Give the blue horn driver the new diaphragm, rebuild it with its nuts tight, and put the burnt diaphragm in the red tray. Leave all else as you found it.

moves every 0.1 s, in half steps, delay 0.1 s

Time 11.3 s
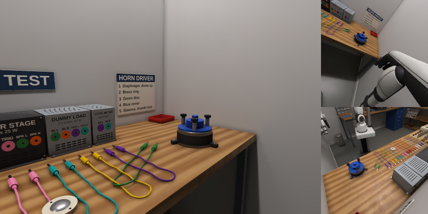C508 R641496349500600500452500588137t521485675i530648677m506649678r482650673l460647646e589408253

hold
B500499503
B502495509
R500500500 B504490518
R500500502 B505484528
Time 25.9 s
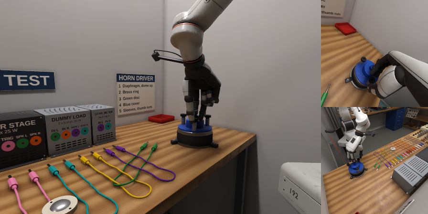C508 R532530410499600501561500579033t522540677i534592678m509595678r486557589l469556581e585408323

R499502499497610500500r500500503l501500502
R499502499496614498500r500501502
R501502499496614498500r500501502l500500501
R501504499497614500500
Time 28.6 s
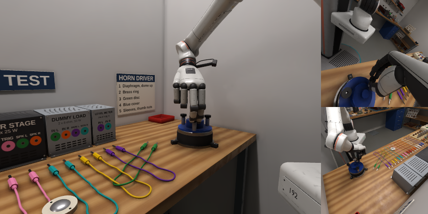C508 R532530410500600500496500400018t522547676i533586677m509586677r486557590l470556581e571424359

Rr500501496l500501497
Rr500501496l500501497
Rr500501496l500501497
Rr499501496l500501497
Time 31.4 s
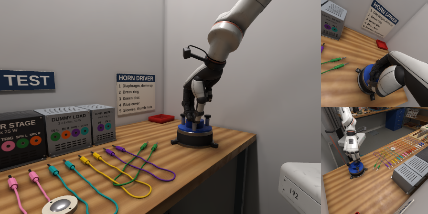C508 R532530409501600500470500596017t522548676i534586677m509586677r486561580l469559572e597407311

R499494501500502500500t500505499i499498500m500498500
R500494500500518500500t500499500i500501500m500501500
R500494500500536500500
R499496501500544500500t500499500i500501500m500502500
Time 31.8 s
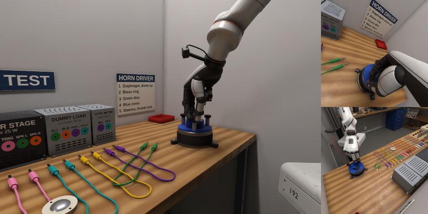C508 R532530409500600500476500597019t522547676i534587678m509587678r486561580l469559572e597407311

R499498501500546500500t500498500i500502500m500502500
R500500500500548500500t500497500i500503500m500503500
R500500500500564497500
R500500500500584497500m500502500r500499501l500499501
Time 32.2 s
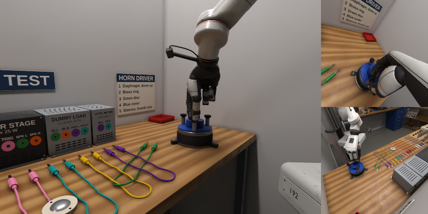C508 R532529409499600500506500600023t522544676i534588677m509589677r486561580l469559572e594407315

R499502501499596499500t500498500i500502500m500502500r500496504l501498505
R500502500499604499500r500496506l500498504
R501502499497610497500t500498501i500502501m500502501r500498508l501498508
R500504497497614497500l501499505
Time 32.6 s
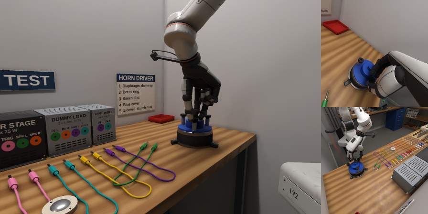C508 R532529410499600501572500569029t522542676i534591677m509592677r486557584l469557576e579410327

R499504499499616499500t500499500l501500504
R499502499497614500500r500500503l501500503
R501502499497614500500r500500503
R501502499497614500500r500500503l500500502
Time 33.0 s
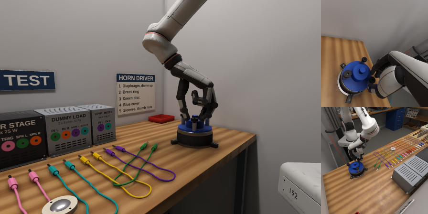C508 R532529409500600501600500490032t521540676i534593678m509593678r486557590l470556582e565418343

R501502499497614503500r500500502l500500501
R501500499497616503500
R503500497499616501500r500500501
R503500497500614503500
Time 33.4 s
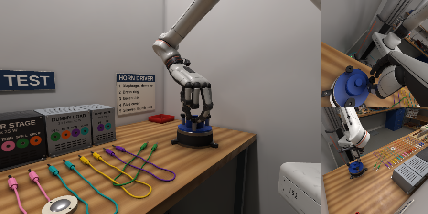C508 R532530409501600501565500424032t521540676i534593678m509593678r486557593l469556584e564425357

R501498499498594504500
R501496499500548506500
hold
R500498497500500503500
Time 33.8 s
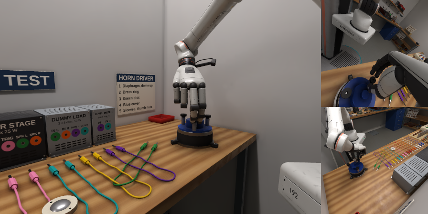C508 R532530409501600500497500400032t521540676i534593678m509593678r486557594l469556584e571424359

hold
hold
Rt500504501i500494500m500495500
Rt500510501
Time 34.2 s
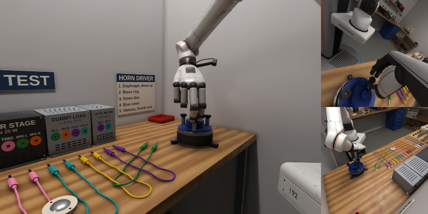C508 R532530409500600500496500400032t521540676i534593678m509593678r486557594l469556584e572424359

Rt500505500i500494500m500494500
Rt500503500i500495500m500494500
R500498497t500505498i500498499m500499499
Rt501510497i499497498m500498498r500500498l501500498
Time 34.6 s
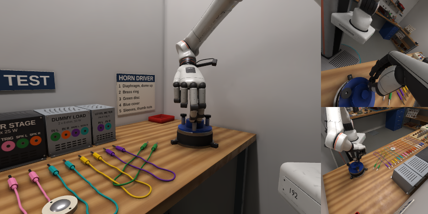C508 R532530409500600500496500400020t521545677i534585678m509586678r486557594l469556584e572424359

Rt501515496i499496498m500497497r500500496l501501496
Rt501516496i499495499m500495498r500500496
Rt501516496i499494499m500494498r500500496l501501496
Ri499494498r500500496l501501497
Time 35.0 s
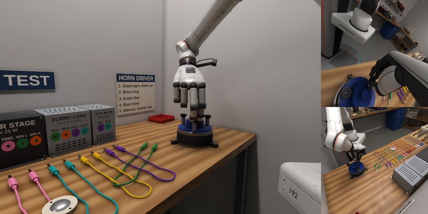C508 R532530410500600500496500400017t521547677i534584678m509586677r486557590l470557580e572424359

Rr500501496l500501497
Rr500501496l500501497
R502498496500478500500m499495498r500501496l500501497
R502498496500434500500
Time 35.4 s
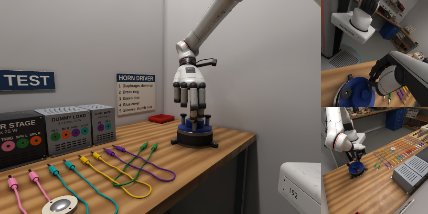C508 R532530410500600500498500400017t521547677i534584677m509586677r486558584l470558576e572424359

R499498496500398500500t502516495r499501497l500501497
R499498496500384500500
R500498497500386497500t501516495r499502498
R500498497500384497500
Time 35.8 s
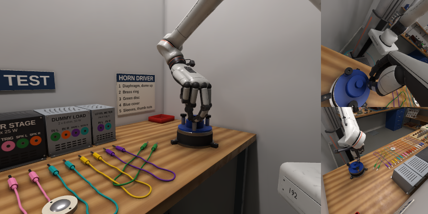C508 R532530410498600500566501425016t522547677i534584677m508585677r486559581l469559573e565425356

R502498496500384497500
R502496496501382499500t500515495r500502499
R503496497503384497500
R503496497503384497500
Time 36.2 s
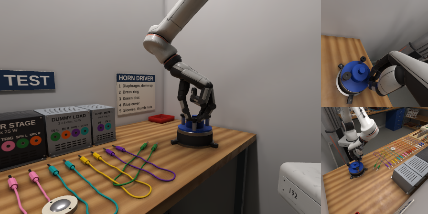C508 R532530409499600499600501491016t522547677i534584677m508585677r486560580l469559573e565418343

R503496497501386499500
R503496497500388500500
R503496497501394501500
R501496499501398501500t499516496
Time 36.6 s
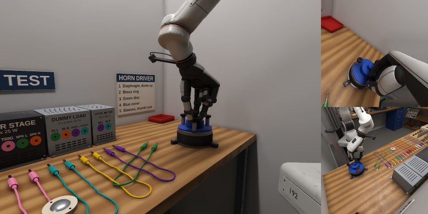C508 R532530409500600498564501577016t522547676i534584677m508585677r486561580l469559573e578410327

R501496499501406501500
R501496499503422503500
R503496500503444503500
R503498500501452501500
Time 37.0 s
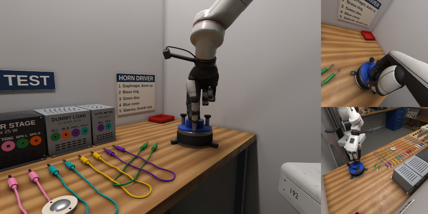C508 R532530409501600499505501600016t522548677i534585677m508585677r486561580l469559573e593407316

R503498500501454501500
R503498500501456501500
R501498501501472501500
hold
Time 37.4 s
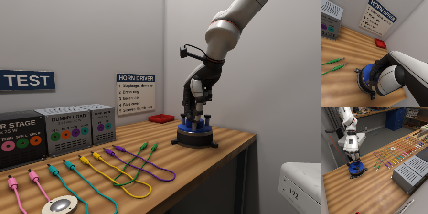C508 R532530409501600500473501596016t522548677i534585678m508586677r486561580l469559573e597407311

Rt498515495
hold
Rt499512497i499495499m500496499
R501496501t500504499i500498500m500499500
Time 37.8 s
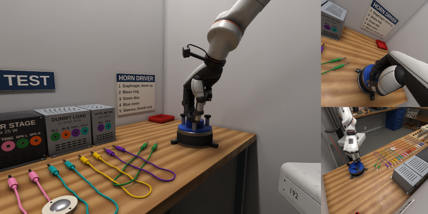C508 R532530409501600500471500596016t522548677i534585678m508586677r486561580l469559573e597407311

Rt501500500i500501500m500501500
R500498500500516500500t500499500
R500498500500534500500t500499500i500502500m500502500
R500498500500542500500t500498500i500502500m500502500
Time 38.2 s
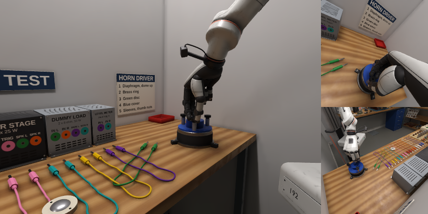C508 R532530409500600500479500598020t522546677i534586678m508588678r486561580l469559573e597407311

R499498501500544500500t500494500i500505500m500505500r500499501l500499501
R499500501501546499500t500493499i499506500r500497504l501497504
R500500500500564497500t499496499i499504500r500498504l500498504
R500500500499582499500r500498509l501498508
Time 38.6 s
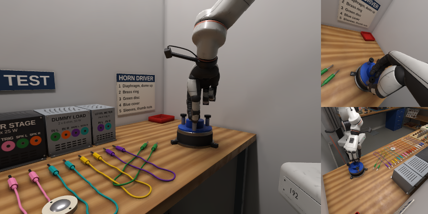C508 R532529409500600500515500599032t522540677i534592678m509592678r486559583l469557575e594407315

R499500501499596499500
R500502500500602497500r500500505l500500504
R499502499499606499500r500500503l501500503
R499502499499610499500r500500503
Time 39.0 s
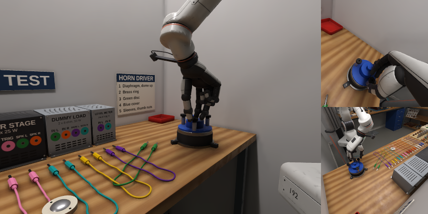C508 R533529410499600501578500562032t521539676i533593678m509593678r486558590l469556582e580410326

R501504499496612498500
R500504497496616498500r500499502l500500501
R499502499497612500500
R500502500499612501500
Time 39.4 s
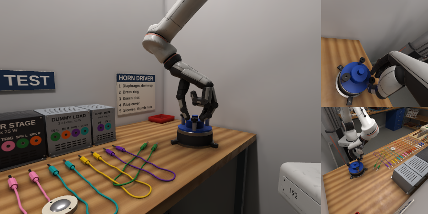C508 R532529409500600501598500481032t521539676i533593678m508593678r486557594l470556584e565418343

R503502500497614503500
R501500499497612503500
R501500499498614504500
R501500499500616503500
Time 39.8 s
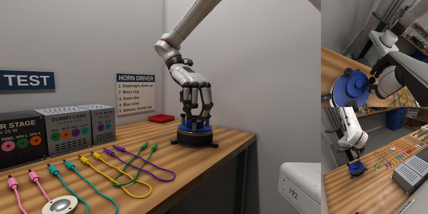C508 R532529409501600501549500413032t521539676i533593678m508593678r486557594l469556585e564425356

R501496499500596503500
R501496499500554506500
hold
hold
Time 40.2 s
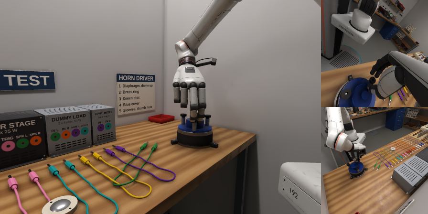C508 R532529409501600500495500400032t521539676i533593678m508593678r486557594l470556585e571424359

Ri500499500m500499500
Rt500506500i500493500m500493500
Rt500507500m500498500
Rt500504499i500499499m500499499r500500499l501500499
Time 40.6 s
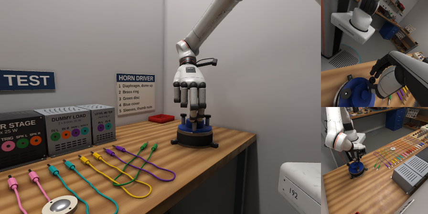C508 R532529409500600500496500400025t521543676i533589678m508589678r486557594l470556585e572424359

Rt501508498i500498499m500496499r500500496l501500497
Rt501512497i499495499m500493498r500500496l501501496
Rt501513497i499494499r500500496l501501496
Rt501512497m500495498r500500496l501501496
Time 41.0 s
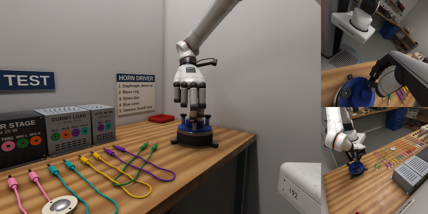C508 R532529410500600500496500400018t522547676i533585677m509586677r486557590l470556581e572424359

Rt501512497i500495499r500500496
Rr500501496l500501497
Rt501513497m500495499r500501496l500501497
Rr500501496l500501497
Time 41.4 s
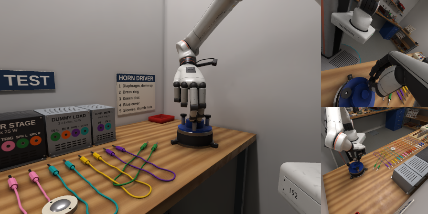C508 R532529410500600500496500400017t522547676i534584678m509585677r486557585l470558577e572424359

R500498497500496500500m500495498r499501496l500501497
R500498497500460500500
R502500496500416500500r499502498l500501498
R499500496499392499500
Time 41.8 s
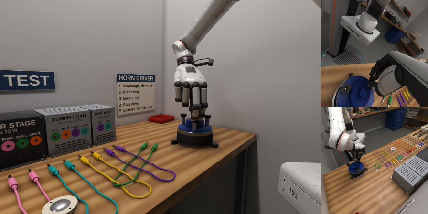C508 R532529410499600500517500401017t522547676i534584678m509585677r486558581l469559573e570424359

R499498496500386497500
R500500497500382497500r500502499
R502498496500384497500
R502498496500386497500
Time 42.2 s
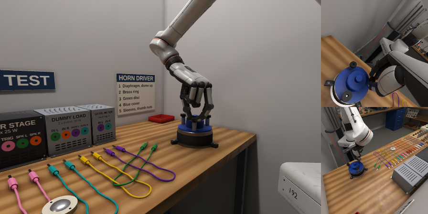C508 R532529410499600499586501449017t522547676i534584678m509585677r486560580l469560572e563423353

R502498496501386499500
R503498497501384499500
R503498497501386499500
R503498497501386499500
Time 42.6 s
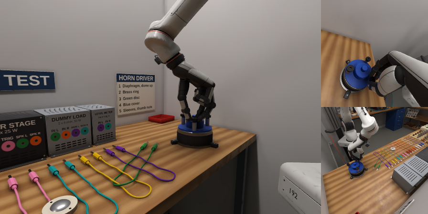C508 R532529409499600499595501532017t523547676i534584678m509585677r486561580l469560572e568415338

R503498497503388500500
R503498497501396501500
R503498497501400501500
R501498499501410501500t499513496m500496499
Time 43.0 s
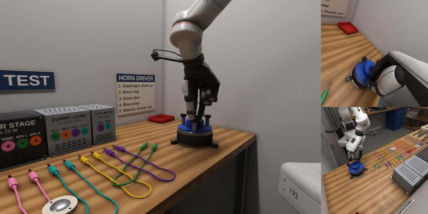C508 R532529409501600499542501591017t523547676i534584678m509585677r486561580l469560572e585408322

R501498499501430501500
R503498500503446503500
R503500500501454501500
R501500499500454503500
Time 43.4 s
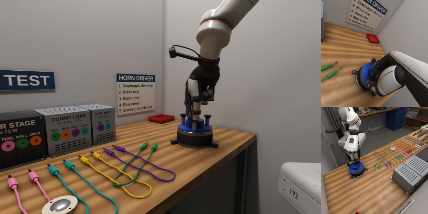C508 R532529409501600500492500600017t523547676i534585678m509585677r486561580l469560572e595407314

R503498500500462503500
R501498501501480501500
hold
hold
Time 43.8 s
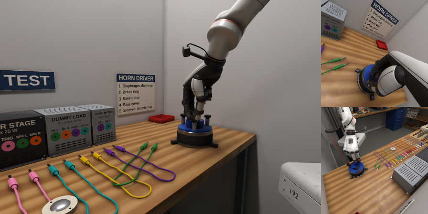C508 R532529409501600500470500595017t522548676i534585678m509586677r486561580l469560572e597407311

Rt499510497
R501498501500502500500t500504499i499498499m500498499
R500498500500518500500t500499500i500501500m500501500
R500500500500536500500t500499500i500501500
R500500500500544500500t500498500i500502500m500502500
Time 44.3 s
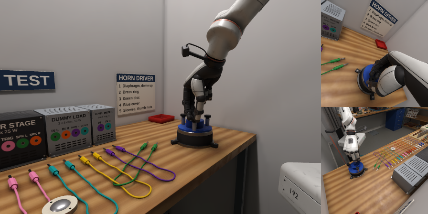C508 R532529409501600500476500597019t522547676i534586678m509586678r486561580l469560572e597407311

R500498500500546500500t500498500i500502500m500502500
R500498500501548499500t500496500i500505500m500505500r500500501l500500501
R500500500501564499500t500496500i500505500r500498506l500499502
R499502501500584497500m500503500r500498505l501497507
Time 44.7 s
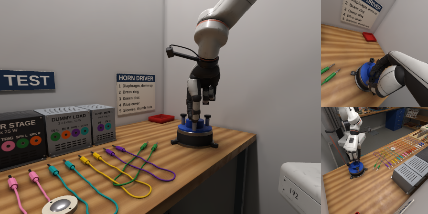C508 R532529409500600500510500599025t522544676i534589678m509590678r486561580l469560572e594407315

R499502501499596499500t499498500r500498509l501498504
R499502499499604499500m500501500l501498507
R499500499499608499500r500499507l501499506
R499502499499612499500r500500503l501499505
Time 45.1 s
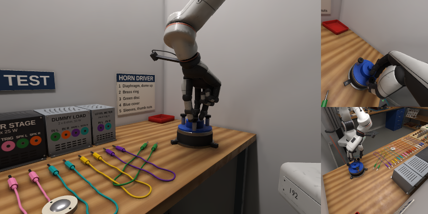C508 R533529409499600501572500569031t521540676i534593678m509593678r486558589l469557579e579410327

R500504500496614498500r500500502
R501504499496614498500l500500501
R501502499497616500500r500499501
R500502497499616501500
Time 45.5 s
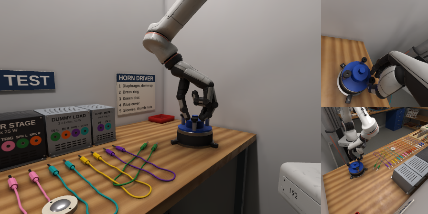C508 R532529409500600501600500502032t521540676i534593678m509593678r486558593l470556584e565418343

R500502500497614503500
R500500500497616503500
R501498499498614504500
R501498499500614503500
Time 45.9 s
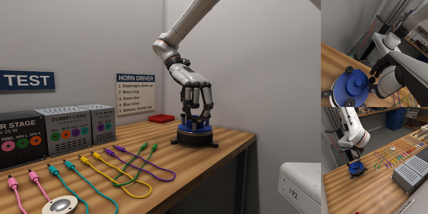C508 R532529409501600501556500417032t521540676i534593678m509593678r486557594l470556584e564425357

R501498499500592503500
R501496499500548506500
hold
hold
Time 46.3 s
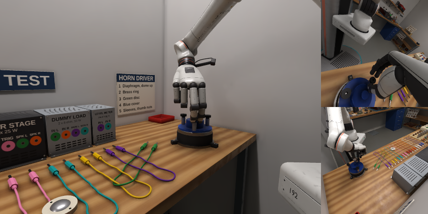C508 R532529409502600500496500400032t521540676i534593678m509593678r486557594l470556584e571424359

R500500500
Rt500504500i500496500m500495500
Rt500510500i500490500m500490500
Rt500503500i499499500m500499500
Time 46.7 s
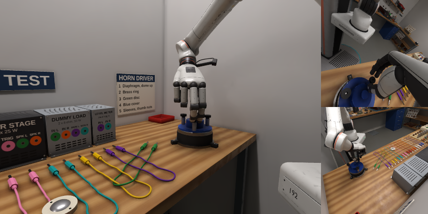C508 R532529409500600500496500400030t521541676i534592678m509592678r486557594l470556584e572424359

Rt501507498i499497499m500498499r500501497l501500497
Rt501512496i499497498m500496497r500500496
Rt501513496i499494498r500500496l501501496
Rt501513497m500495498r500500496l501501496
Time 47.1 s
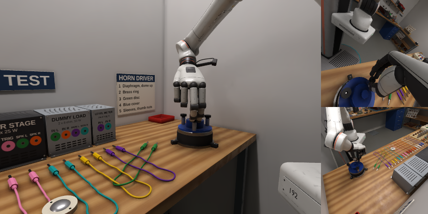C508 R532529410500600500496500400019t521546676i533586677m509587677r486557591l470556582e572424359

Rr500500496
Rr500501496l500501497
Rr500501496l500501497
Rr499501496l500501497
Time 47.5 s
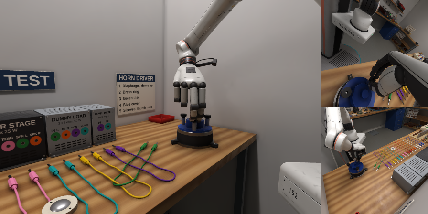C508 R532529410500600500496500400018t521547676i533585677m509586677r486557586l470557578e572424359

Rr499501496l500501497
R500498494500478500500
R500498494500434500500r500502497l500501498
R500498494500398500500
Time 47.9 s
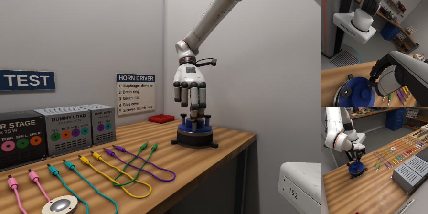C508 R532529410499600500502500400018t521547676i533585677m509586677r486558582l469559574e571424359

R500498497500388497500
R500498497500386497500m499497499r499502499
R502498496500382497500t500513496
R502498496500384497500m500497499
